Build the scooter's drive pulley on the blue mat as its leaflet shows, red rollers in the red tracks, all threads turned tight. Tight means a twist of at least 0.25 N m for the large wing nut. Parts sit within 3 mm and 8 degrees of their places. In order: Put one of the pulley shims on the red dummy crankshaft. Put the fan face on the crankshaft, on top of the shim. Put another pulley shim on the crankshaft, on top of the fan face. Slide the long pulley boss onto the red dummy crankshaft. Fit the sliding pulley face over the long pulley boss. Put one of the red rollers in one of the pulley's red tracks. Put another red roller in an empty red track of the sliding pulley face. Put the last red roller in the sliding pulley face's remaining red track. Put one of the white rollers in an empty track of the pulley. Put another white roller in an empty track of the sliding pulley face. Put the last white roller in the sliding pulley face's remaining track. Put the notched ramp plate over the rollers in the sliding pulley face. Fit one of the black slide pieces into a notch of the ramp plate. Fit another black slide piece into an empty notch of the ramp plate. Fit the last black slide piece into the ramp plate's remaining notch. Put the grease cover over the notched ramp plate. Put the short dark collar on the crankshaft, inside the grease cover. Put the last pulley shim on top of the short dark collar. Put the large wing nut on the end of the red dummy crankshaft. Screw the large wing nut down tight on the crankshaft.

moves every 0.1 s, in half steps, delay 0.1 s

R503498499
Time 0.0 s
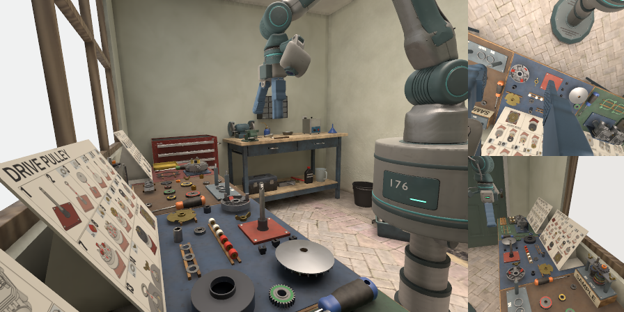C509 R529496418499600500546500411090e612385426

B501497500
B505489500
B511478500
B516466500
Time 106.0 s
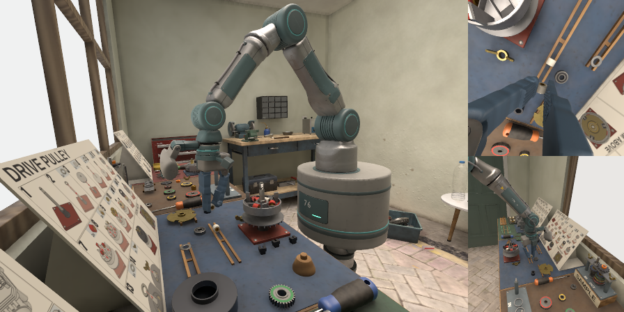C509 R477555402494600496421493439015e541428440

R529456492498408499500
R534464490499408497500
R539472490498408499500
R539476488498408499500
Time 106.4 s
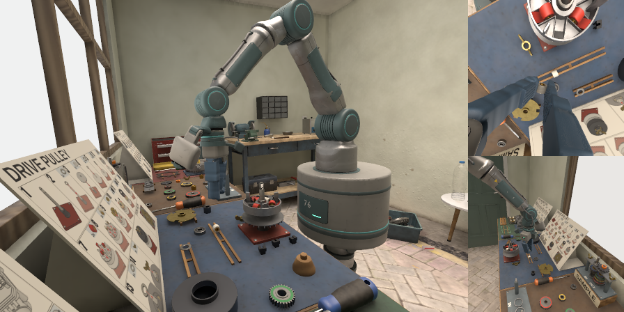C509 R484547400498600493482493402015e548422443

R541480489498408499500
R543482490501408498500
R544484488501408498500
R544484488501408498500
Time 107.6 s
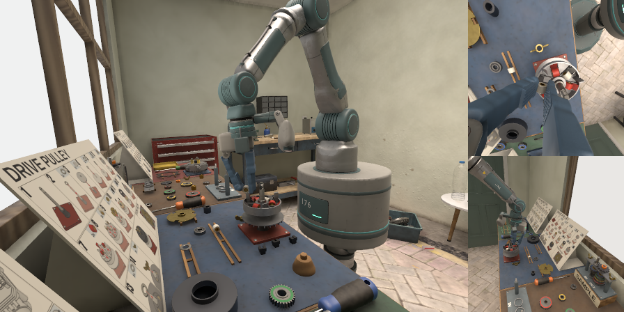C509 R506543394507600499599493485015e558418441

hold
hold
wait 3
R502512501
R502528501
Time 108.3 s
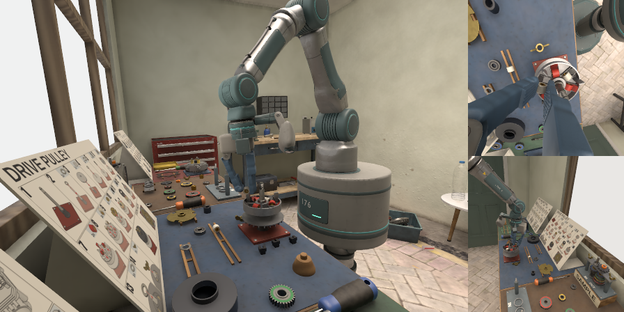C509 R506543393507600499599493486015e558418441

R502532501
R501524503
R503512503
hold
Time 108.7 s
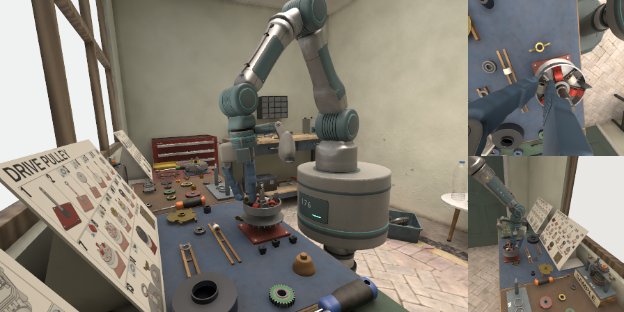C509 R506549393507600499599493486015e556420438

hold
R502498501502500501510
R501498503502500501509
R501498503500500500500
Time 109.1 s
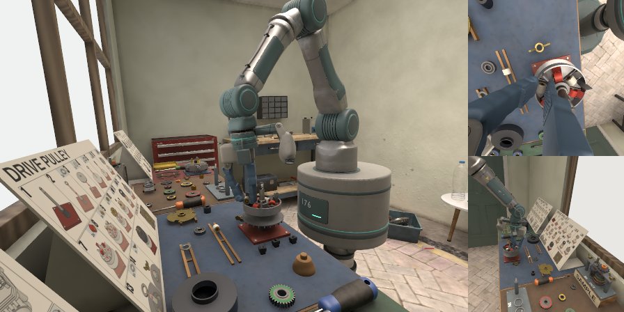C509 R506549393507600500599493486024e556420438

hold
R502496501
R502490501
R499484502
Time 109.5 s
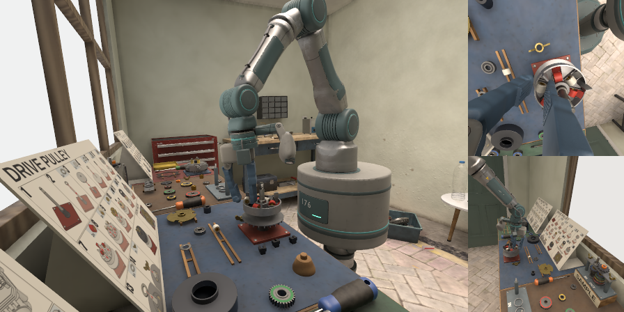C509 R506549393507600499599493486024e556420438

R499480502
R497480503
R497494501
R497508503
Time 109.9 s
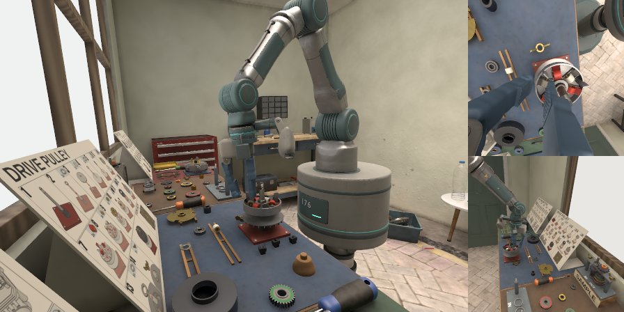C509 R506546393507600499599493486024e557419439

R497514501
R499510502
R506504500
R510498502
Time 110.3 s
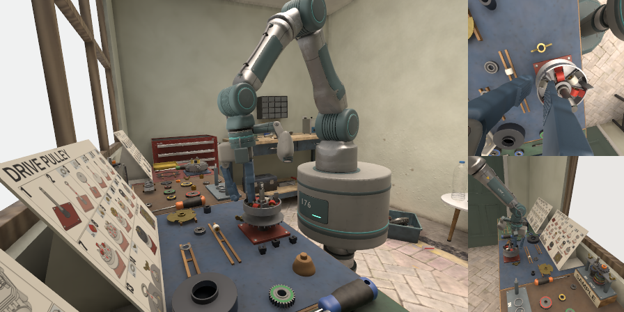C509 R505548393507600499599493486024e555420438

R510492502
R504482502
R501464503
R499450502500506500500
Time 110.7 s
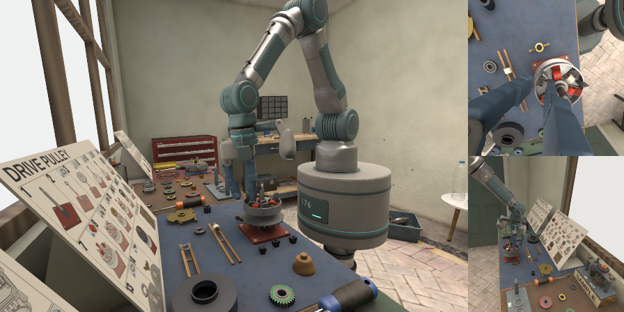C509 R506545393507600499599493486024e557418440

R495452502500524500500
R488464502500544500500
R475488503500564500500
R464504504500578500500
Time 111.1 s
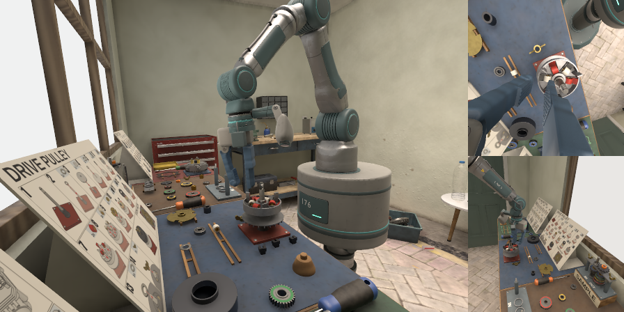C509 R505538393507600498594493465024e560417442

R458514507500588500500
R459514505500590500500
R461514506502592501500
R461514506501592503500
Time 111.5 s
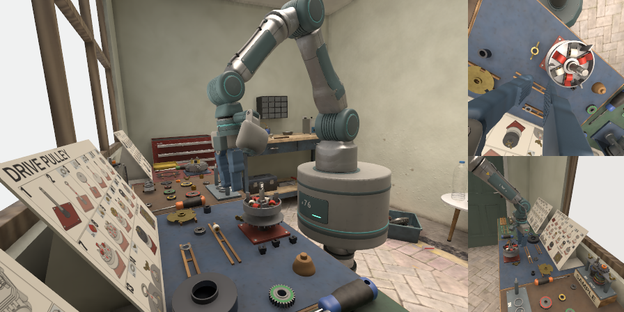C509 R496541394505600494556493418024e555419442

R463514506501594503500
R464512504499594502500
R464512504499592502500
R464514504501592503500
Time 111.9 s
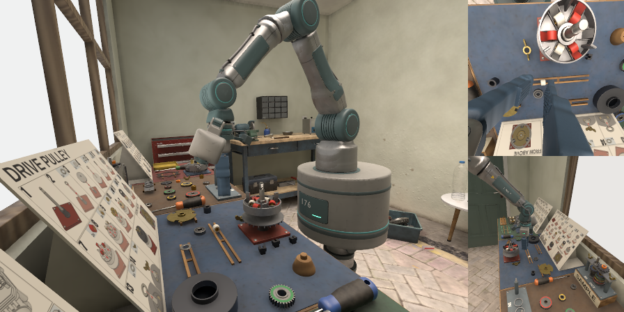C509 R487545395500600493486493401024e550422441

R465518507502592501500
R467524506502592501500
R470532505501592503500
R479538504501588503500
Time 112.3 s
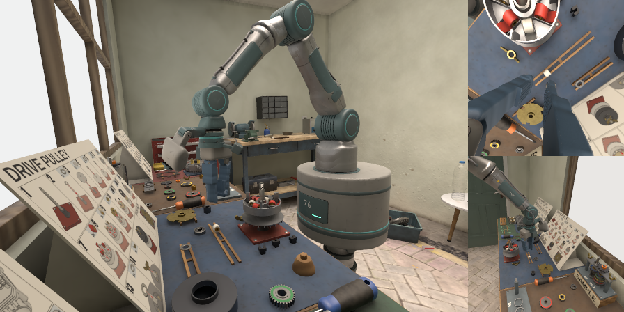C509 R480550396496600495429494430024e545426439

R488538504499574502500
R495532502499554502500
R499518502499530502500
hold
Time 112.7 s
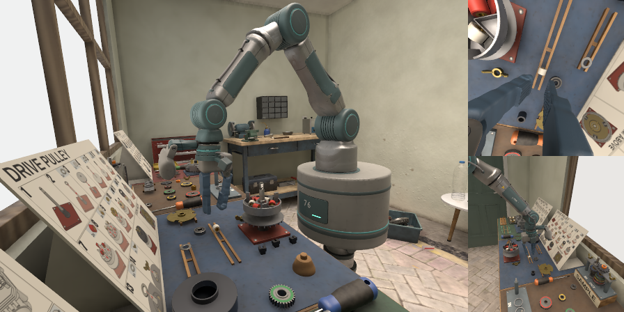C509 R478557396494600497408493463024e542429437

hold
hold
hold
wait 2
R506516490
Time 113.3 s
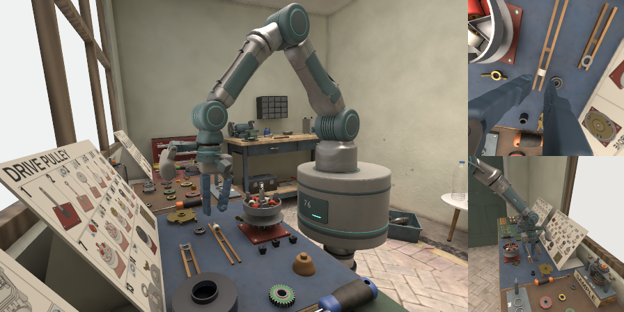C509 R478557396494600497407493464024e542429437

R510534480
R510544480
R507538488502500501500
R506530496
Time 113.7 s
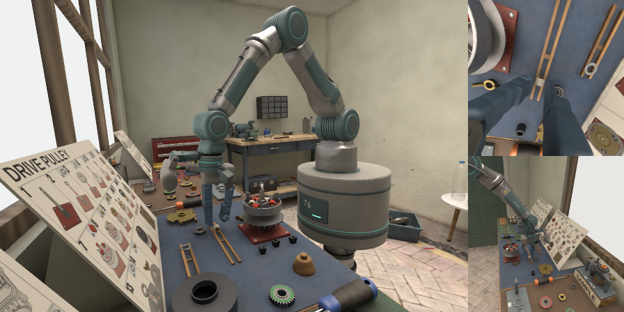C509 R479564393494600497407493464024e540432434

R506522500
R503510503
hold
hold
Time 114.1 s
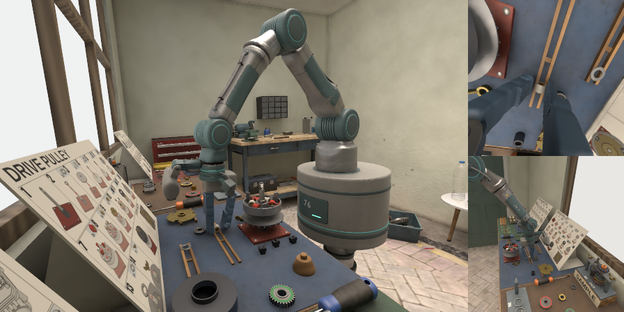C509 R480568392493600498407493464024e538435431

hold
R502498501500500500487
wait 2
R501496503
hold
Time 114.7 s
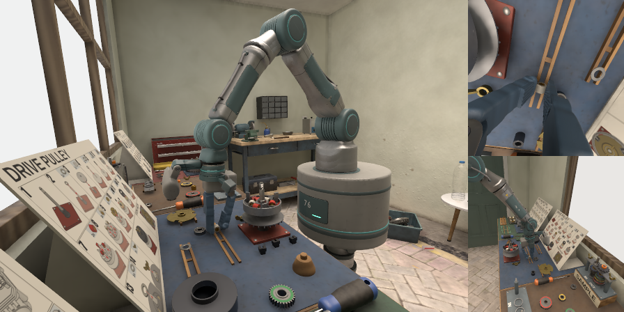C509 R480568392493600498407493464015e538435431

hold
R502498501498500499496
hold
R501498503500500500500
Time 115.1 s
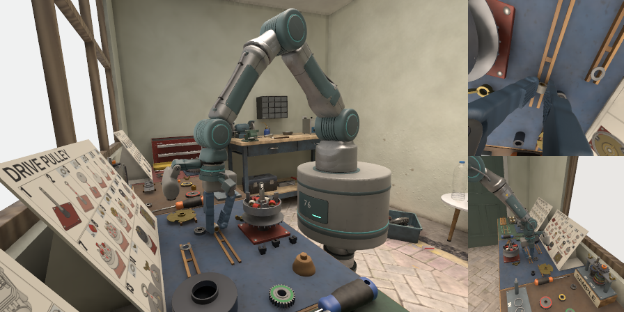C509 R480568392494600498407493464015e538435432

hold
hold
R502474501
R502452501500494500500
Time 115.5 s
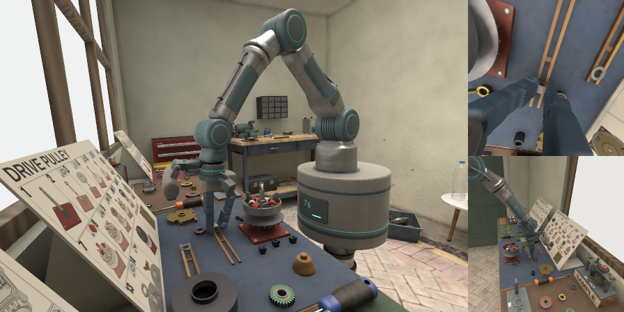C509 R480568392494600498407493464015e538435432

R502434501500468500500
R502434501500438500500
R500436500498418499500
R500442500498412499500
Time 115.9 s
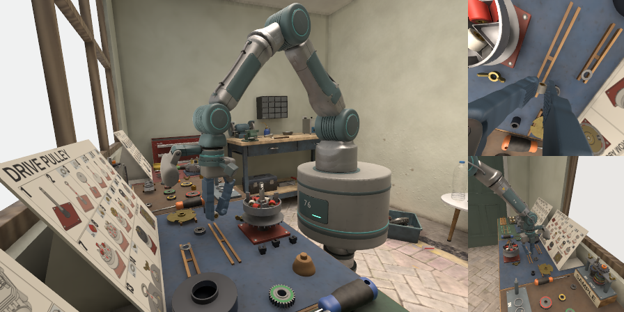C509 R480557392494600497417493445015e543429435

R504446500498410499500
R507448499498408499500
R512452498501406498500
R513454499501406498500
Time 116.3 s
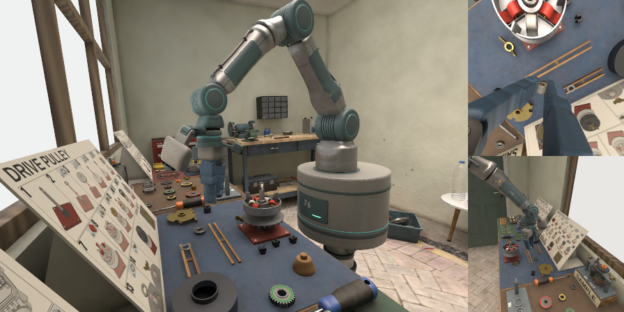C509 R481546392497600493466493406015e546425439

R519458497498406499500
R522460498498406499500
R527464498498406499500
R530468495501408498500
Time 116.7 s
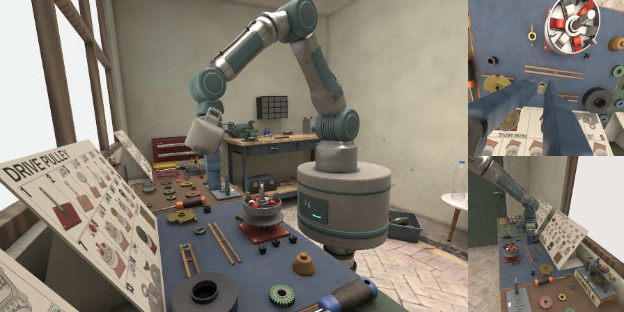C509 R484538391501600493531493405015e550422441

R533474494501408498500
R535476495500406500500
R536480496500406500500
R538482496501408498500
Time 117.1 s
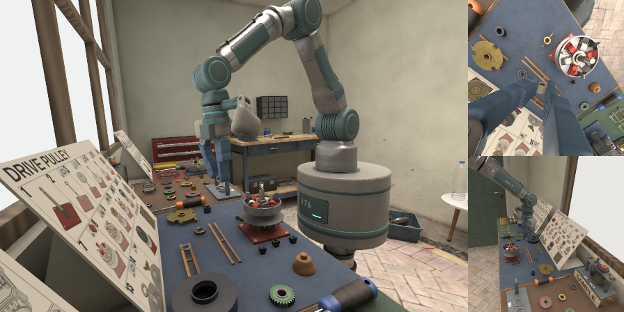C509 R490533390505600496582493444015e553420441

R539488494501408498500
R539490494499406497500
R542492493498406499500
R541492495500408500500
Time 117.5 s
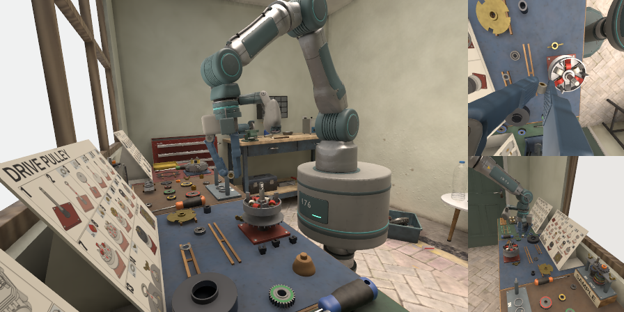C509 R498530389507600500600493506015e557418440

R543494496500408500500
R542494493501408498500
R544500494501408498500
R542504493500408500500
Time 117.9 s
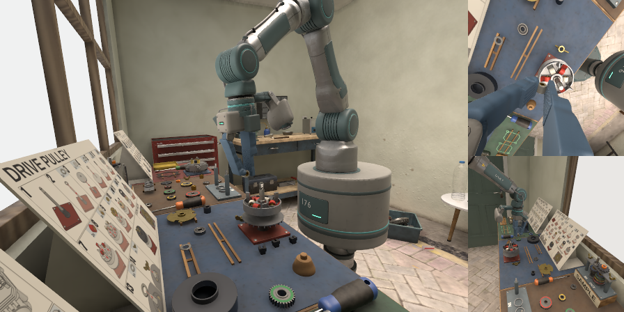C509 R506529387505600505575493566015e563416440

R541516495498406499500
R537526494498406499500
R529540497501408498500
R520546498500412500500
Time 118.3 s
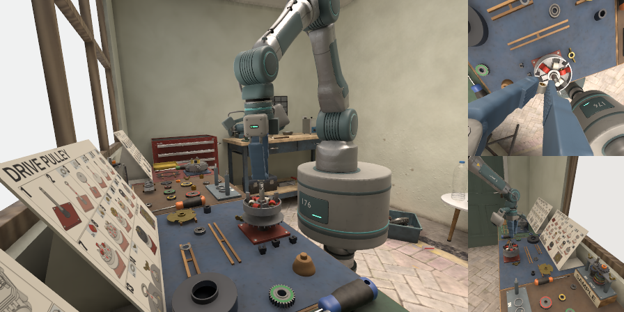C509 R515534385501600507511493599015e567415438

R509544499498428499500
R504536502498448499500
R501518503500472500500
R501504503499488502500
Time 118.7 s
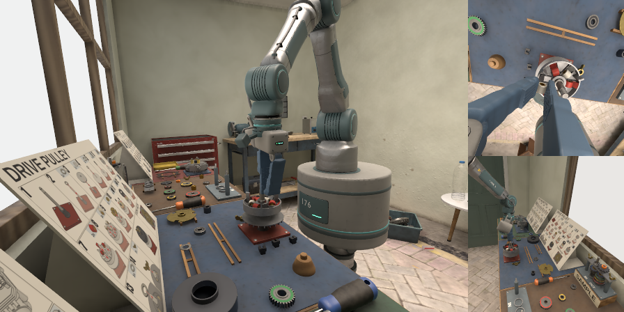C509 R517542385498600507468493594015e566417436

hold
hold
R501498503
hold
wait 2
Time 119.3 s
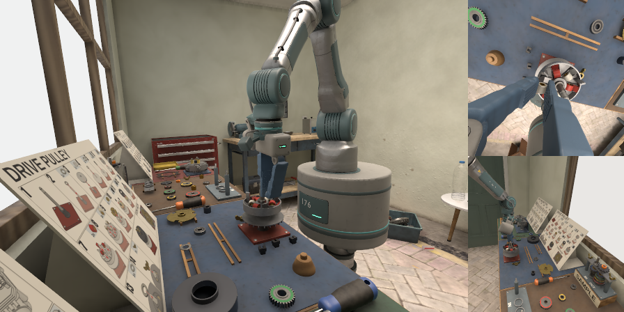C509 R517543385497600507463493593015e566417436

hold
R500512504
R500526506500502500500
R500532506
R500524504
R500512504
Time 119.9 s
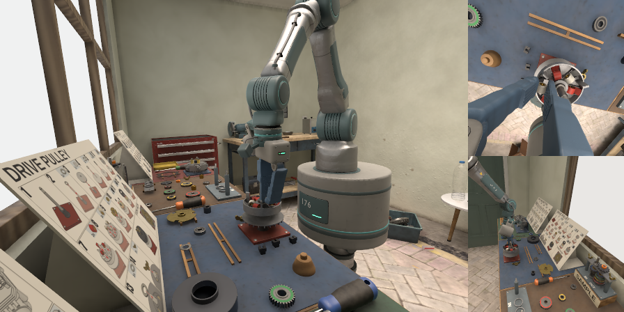C509 R516547386498600507464493593015e564418434

hold
R501498503
hold
hold
R501498503500500500510
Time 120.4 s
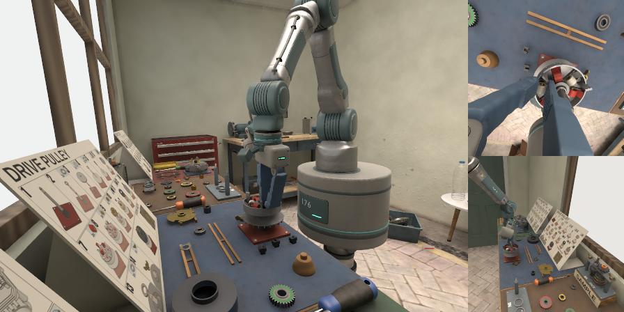C509 R516549386497600507464493593015e563419433

R501498503500500500507
hold
hold
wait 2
R501494503
